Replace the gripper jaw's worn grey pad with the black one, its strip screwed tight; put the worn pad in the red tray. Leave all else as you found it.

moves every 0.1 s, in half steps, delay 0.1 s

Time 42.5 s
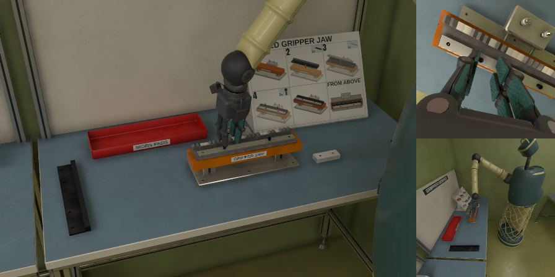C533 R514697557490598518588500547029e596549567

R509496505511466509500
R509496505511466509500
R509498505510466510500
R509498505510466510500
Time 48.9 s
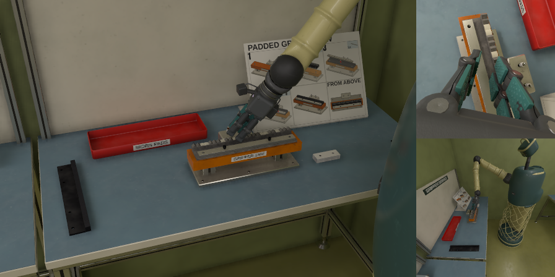C533 R521695560449585513525501597026e628558580

R490500494496534486500
R490500494495534485500
R490502494494536487500
R490500494494536487500e438474467
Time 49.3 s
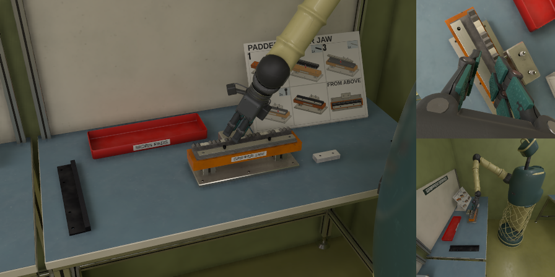C533 R519695559463591521550500587026e614552574

R491500495492534486500e441474466
R492498493491534488500e451480472
R491500492490534490500
R491500492490534490500
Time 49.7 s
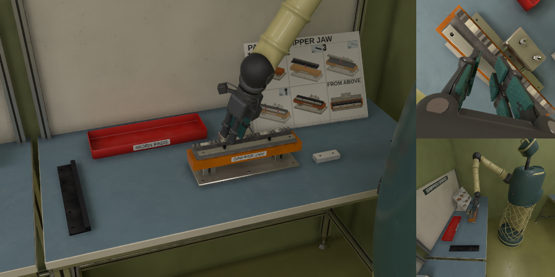C533 R517696558477595523571500570026e602547568

R491500495489536491500
R491500495489536491500
R490500494486534492500
R491500492486534492500
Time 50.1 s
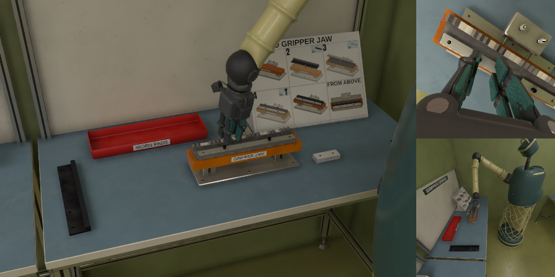C533 R515696557490598519587500549026e596548566

R490500494487534495500
R490502494487534495500
R491502492486536496500
R491504492486536496500
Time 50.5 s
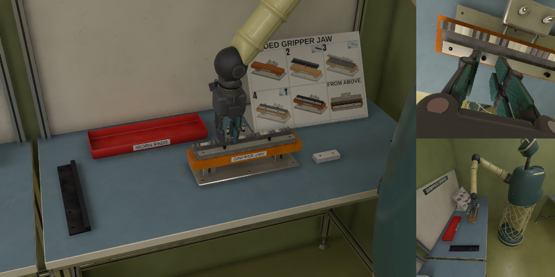C533 R512696555498599510597500524026e595551568

R492508493488532497500
R490514494488528500500
R493524496493516500500
R498534499497506501500
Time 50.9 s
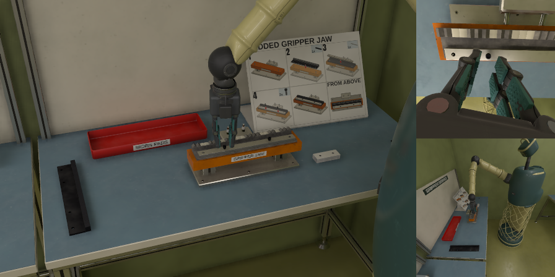C533 R511698554500600501600500501026e594556570

R501534498
R501528498
R499516497500500500500
hold
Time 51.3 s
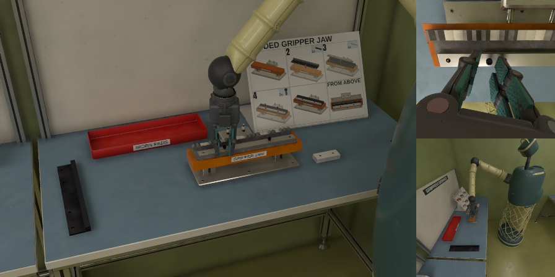C533 R511705554500600500600500500026e591560571

hold
R501500498500500500486
R500498500
R500496507
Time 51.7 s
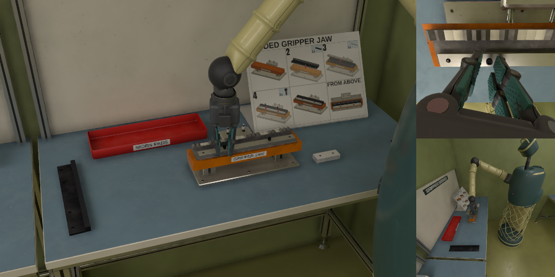C533 R511705554500600500600500500014e591560571

R503496511
R507498492
R505500471
R494500471
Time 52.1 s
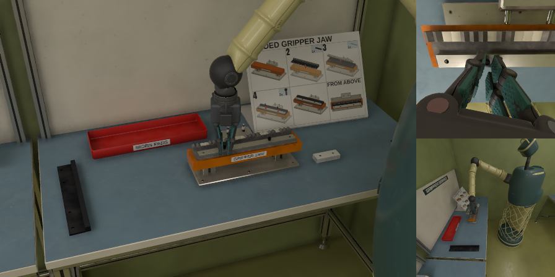C533 R511705554499600500600501500013e592559572

R484498488
R486498517
R491498539
R501498535499498502500
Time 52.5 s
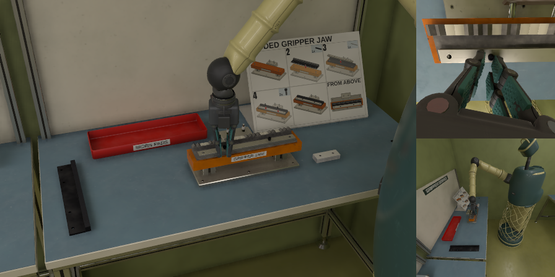C533 R510705553501600500600499499014e590560571

R512498516
R511498485
R503498463
R492498465
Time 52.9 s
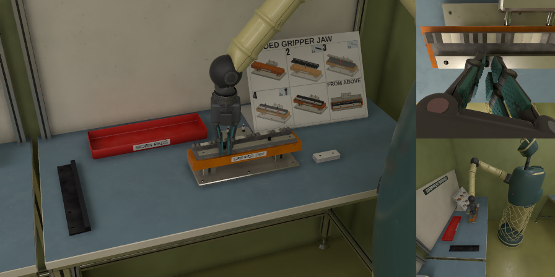C533 R511705554500600500600500500013e593560572

R483498486
R485498519
R491500539
R502500533
